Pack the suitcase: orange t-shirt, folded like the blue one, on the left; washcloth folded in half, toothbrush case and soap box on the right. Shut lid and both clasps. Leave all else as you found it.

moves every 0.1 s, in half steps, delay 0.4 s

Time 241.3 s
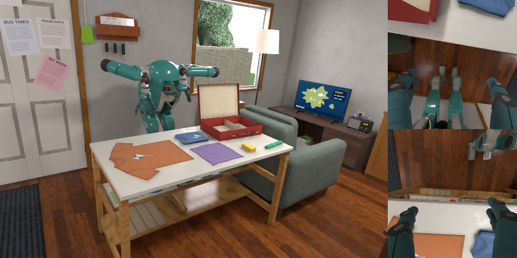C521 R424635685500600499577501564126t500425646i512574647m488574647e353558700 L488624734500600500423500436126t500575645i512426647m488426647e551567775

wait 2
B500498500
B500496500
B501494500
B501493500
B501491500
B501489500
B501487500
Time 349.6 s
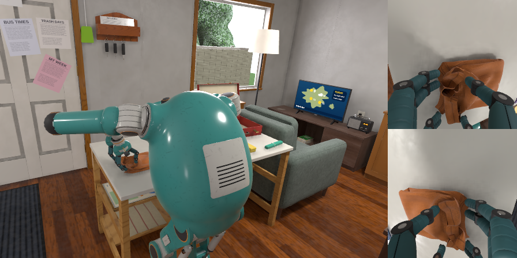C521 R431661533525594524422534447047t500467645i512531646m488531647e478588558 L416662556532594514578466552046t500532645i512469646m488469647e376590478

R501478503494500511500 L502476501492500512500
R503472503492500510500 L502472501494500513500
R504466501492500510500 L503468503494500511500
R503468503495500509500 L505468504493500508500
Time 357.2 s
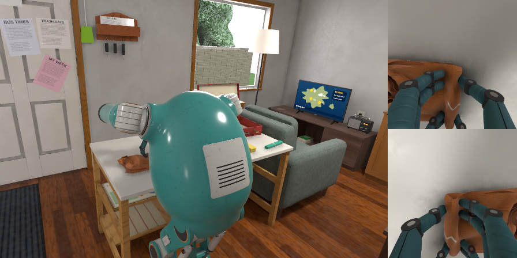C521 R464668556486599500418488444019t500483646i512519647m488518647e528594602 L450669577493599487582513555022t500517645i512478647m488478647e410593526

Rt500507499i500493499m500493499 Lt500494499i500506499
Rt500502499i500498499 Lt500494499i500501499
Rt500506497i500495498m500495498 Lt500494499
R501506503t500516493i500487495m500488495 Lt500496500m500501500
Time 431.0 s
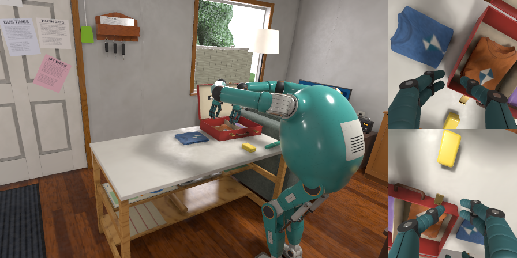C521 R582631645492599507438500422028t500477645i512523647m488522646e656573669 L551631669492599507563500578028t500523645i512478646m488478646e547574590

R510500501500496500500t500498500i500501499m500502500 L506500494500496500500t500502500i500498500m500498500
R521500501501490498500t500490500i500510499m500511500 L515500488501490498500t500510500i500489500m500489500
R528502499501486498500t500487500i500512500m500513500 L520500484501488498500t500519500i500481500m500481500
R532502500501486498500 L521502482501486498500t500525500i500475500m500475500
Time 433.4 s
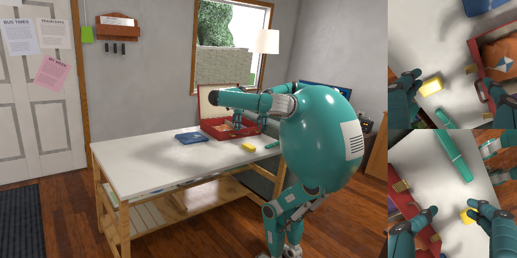C521 R630641647497600504515504401054t500464645i512535646m488535646e691576690 L586638642497600504493496600116t500567645i512434647m488434647e541578580

R543524504498478499500 L534524474496480499500
R541524504498478499500 L534524476499480497500
R539522503500478500500 L531524479499482497500
R535522502499480497500 L528524480499484497500
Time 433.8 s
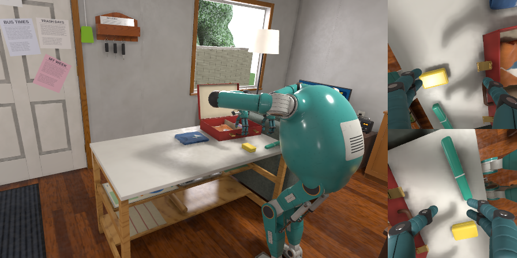C521 R641646648498600502535502406054t500464645i512535646m488535646e701578692 L594643636498600503475497597116t500567645i512434647m488434647e542581581

R530520504499484497500 L525522483500484500500
R528518503498486499500 L522520484498486499500
R525516502500486500500 L520516486498488499500
R520514503500488500500 L515512488500490500500
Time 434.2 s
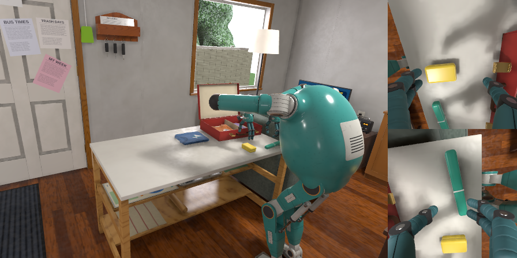C521 R651651649499600501552501415054t500464645i512535646m488535646e711580693 L602649630499600500459499591116t500567645i512434647m488434647e544587583

R512508502 L508508494
hold
L500500500
hold
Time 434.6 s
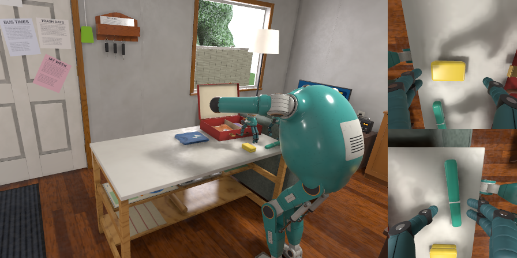C521 R657655649499600500560500420054t500464645i512535646m488535646e716581693 L606652627500600500450500587116t500567645i512434647m488434647e545589585

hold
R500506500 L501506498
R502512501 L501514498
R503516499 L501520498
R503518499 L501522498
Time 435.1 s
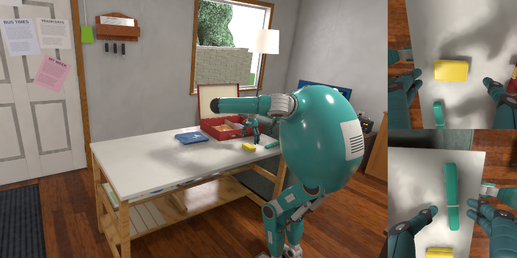C521 R658656650500600500562500422054t500464645i512535646m488535646e717582693 L607653626500600500448500586116t500567645i512434647m488434647e545590585

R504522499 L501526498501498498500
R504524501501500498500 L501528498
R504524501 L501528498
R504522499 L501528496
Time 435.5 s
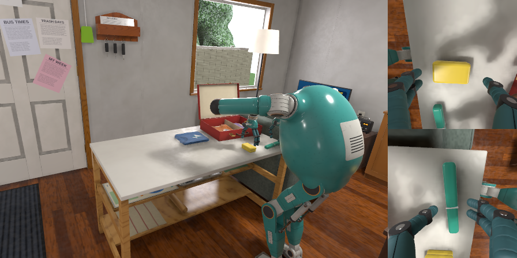C521 R659659649500600500562500422054t500464645i512535646m488535646e717583692 L608657626500600500448500586116t500567645i512434647m488434647e545592585

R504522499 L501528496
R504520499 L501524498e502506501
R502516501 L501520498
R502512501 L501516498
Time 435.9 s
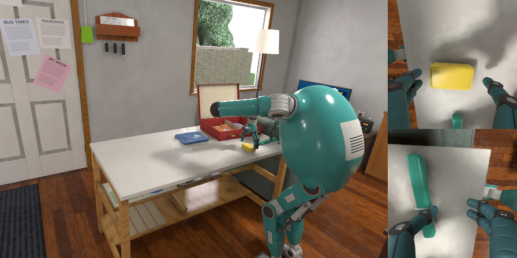C521 R660664650501600500562500422054t500464645i512535646m488535646e717586692 L608663625500600500448500585116t500567645i512434647m488434647e546596584

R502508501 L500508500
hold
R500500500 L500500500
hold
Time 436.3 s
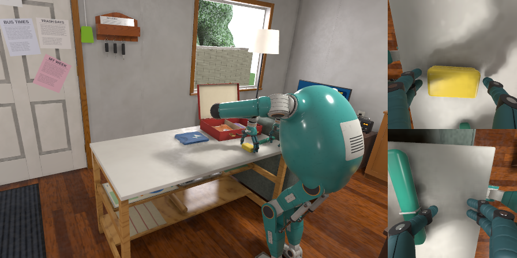C521 R660668650501600500562500422054t500464645i512535646m488535646e718589692 L608668625500600500448500585116t500567645i512434647m488434647e546598583

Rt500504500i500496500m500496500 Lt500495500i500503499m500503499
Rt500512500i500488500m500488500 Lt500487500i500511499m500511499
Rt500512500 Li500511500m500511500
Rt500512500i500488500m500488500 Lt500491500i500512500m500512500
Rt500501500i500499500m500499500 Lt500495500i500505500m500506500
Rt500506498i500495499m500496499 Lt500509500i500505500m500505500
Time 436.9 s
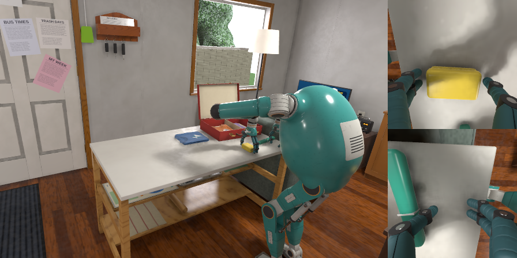C521 R661669650501600500562500422053t500464645i512535646m488534646e718590692 L608669625500600500448500585114t500566645i512435647m488435647e546599583

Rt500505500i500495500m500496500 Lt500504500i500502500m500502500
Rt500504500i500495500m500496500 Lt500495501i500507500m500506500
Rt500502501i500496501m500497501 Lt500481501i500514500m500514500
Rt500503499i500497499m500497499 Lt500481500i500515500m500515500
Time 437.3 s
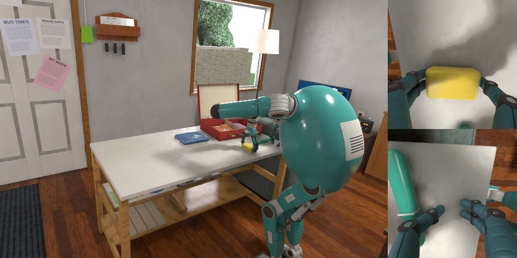C521 R661669650501600500562500422028t500477645i512522647m488522646e718590692 L608669625500600500448500585091t500555646i512447647m488447647e546599583

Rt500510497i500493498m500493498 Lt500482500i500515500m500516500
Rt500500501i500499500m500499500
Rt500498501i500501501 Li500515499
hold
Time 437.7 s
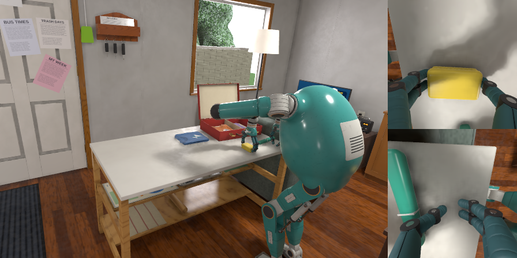C521 R661669650501600500562500422020t500481645i512518647m488519646e718590692 L608669625500600500448500585089t500557646i512451647m488451646e546599583

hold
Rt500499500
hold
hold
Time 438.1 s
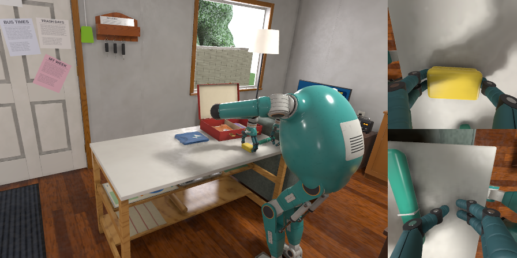C521 R661669650501600500562500422014t500484645i512515646m488516646e718590692 L608668625501600500448500585088t500556646i512451647m488451647e546599583

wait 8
R500494500t500491500i500509500m500509500
R500488500t500484500i500517500m500516500
R499484502
R499482504
R498480506m500504500e499478504
R496480505
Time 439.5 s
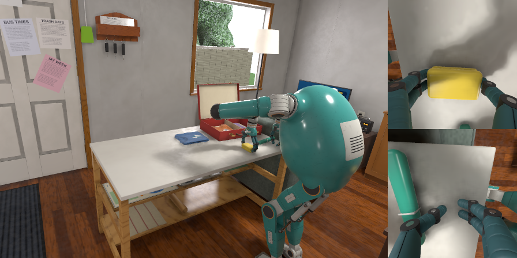C521 R661668650500600500562500422025t500478645i512520647m488521646e718589692 L608668625501600500448500585088t500556646i512451647m488451647e546599583

R496480507
R495482509
R494484513
R492488516
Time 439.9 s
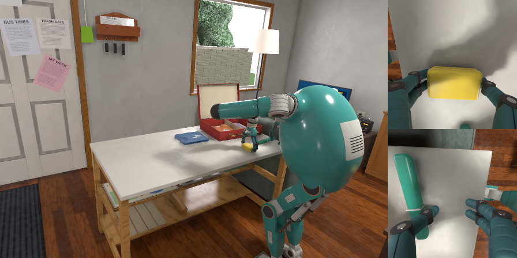C521 R660664651500600500562500422049t500466645i512533647m488532646e718586692 L608669625501600500448500585088t500556646i512451647m488451647e546599583

R491490520
R490490524
R487492525
R486494527
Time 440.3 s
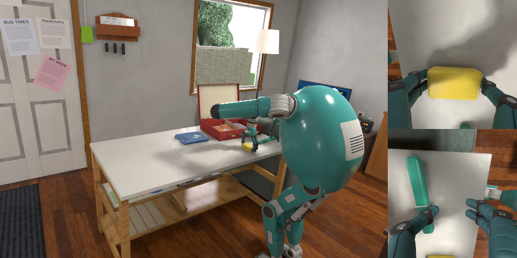C521 R659660653500600500562500422050t500466645i512533647m488533646e718583692 L608668625500600500448500585088t500556646i512451647m488451647e546599583

R487496525
R488500523
R488502521
R491504520499498502500
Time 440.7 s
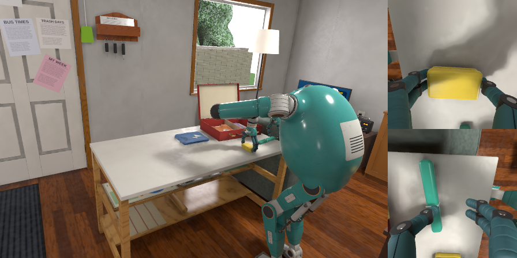C521 R656658658500600500562500422050t500466645i512533647m488533646e719581693 L608668625501600500448500585088t500556646i512451647m488451647e546599583

R492508518
R492510518
R492508516
R493508514
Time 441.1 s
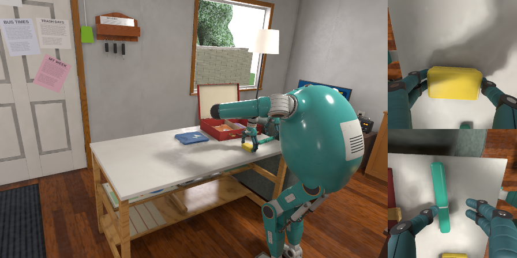C521 R654658663500600500562500422050t500466645i512533647m488533646e719580693 L608669625501600500448500585088t500556646i512451647m488451647e546599583

R494508511
R495508509
hold
hold
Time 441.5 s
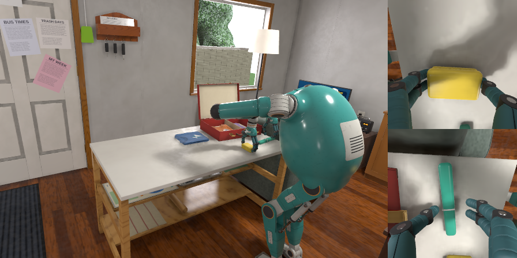C521 R652660667500600500563500422050t500466645i512533647m488533646e719581693 L608668625501600500448500585088t500556646i512451647m488451647e546599583

hold
R499502502
R499508502
R500510500
R500510500
R499512502
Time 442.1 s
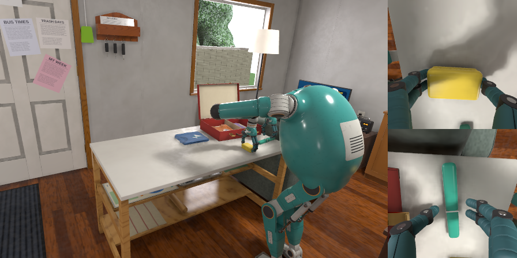C521 R651661668500600500563500422050t500466645i512533647m488533646e718581693 L608668625501600500448500585088t500556646i512451647m488451647e546599583

R499512502
R500512500
R500512500
R499512502
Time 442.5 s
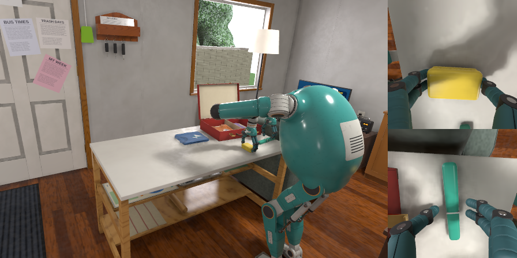C521 R651663669500600500563500422050t500466645i512533647m488533646e718583693 L608668625501600500448500585088t500556646i512451647m488451647e546599583

R497510501
R498510499
R500510500
R499512502
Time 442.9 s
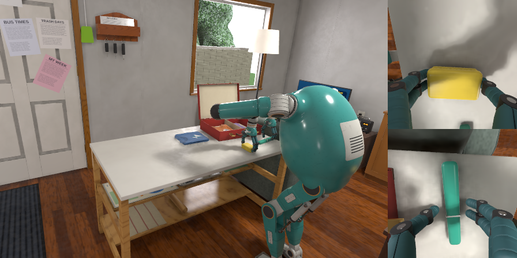C521 R651665669500600500563500422050t500466645i512533647m488533646e718584692 L608668625501600500448500585088t500556646i512451647m488451647e546599583

R499512502
R500510500
R500506500
hold
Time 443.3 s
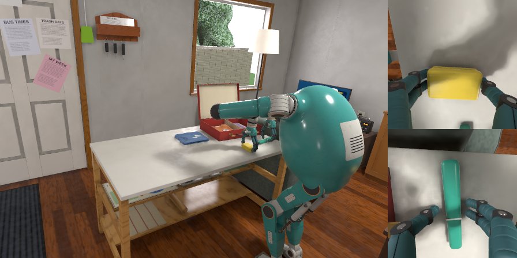C521 R651668669500600500563500422050t500466645i512533647m488533646e717586692 L608668625501600500448500585088t500556646i512451647m488451647e546599583

hold
Rt500504500i500496500m500496500
Rt500512500i500488500m500488500
hold
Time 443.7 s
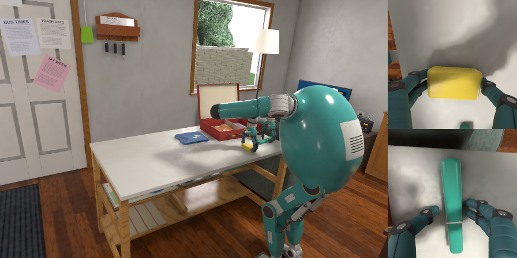C521 R651670669500600500563500422050t500466645i512533647m488533646e717587692 L608668625501600500448500585088t500556646i512451647m488451647e546599583

Rt500512500i500488500m500488500
Rt500502500i500498500m500499500
Rt500504499i500497499m500497499
Rt500507497i500496498m500495498
hold
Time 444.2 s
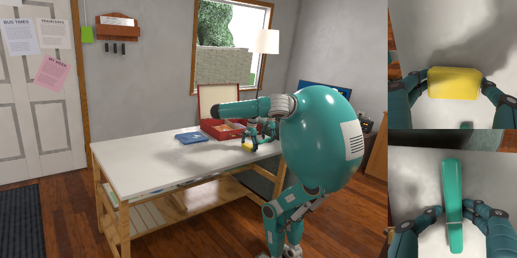C521 R651670669500600500563500422033t500475645i512525647m488524647e717587692 L608668625501600500448500585088t500556646i512451647m488451647e546599583

Rt500508498i500495499m500493499
Rm500493498
hold
hold
